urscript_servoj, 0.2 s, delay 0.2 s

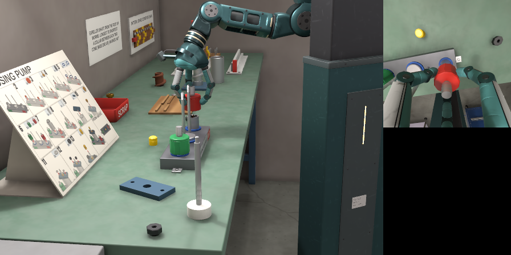R joints -68 -3 106 25 -70 140, 165 327 119, 1 0 -100, 29 -96 0, 43, tips 0 -30 152, 25 15 152, -26 15 152. Torso joints 837. Base. Camera -1168 889 477, 88 -37 -29, -39 -92 -3
servoj([-1.1896, -0.0603, 1.8441, 0.4316, -1.2282, 2.4379])
rq_move(181)
set_thumb([0.000, -0.030, 0.152])
set_index([0.025, 0.015, 0.152])
set_middle([-0.026, 0.015, 0.152])
set_torso([0.837])
set_base([0.000, 0.000, 0.0000])

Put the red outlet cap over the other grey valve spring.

servoj([-1.1919, -0.0603, 1.8093, 0.4458, -1.2011, 2.4187])
rq_move(207)
set_thumb([0.000, -0.016, 0.147])
set_index([0.008, 0.004, 0.144])
set_middle([-0.009, 0.003, 0.144])
set_base([0.000, 0.000, 0.0006])
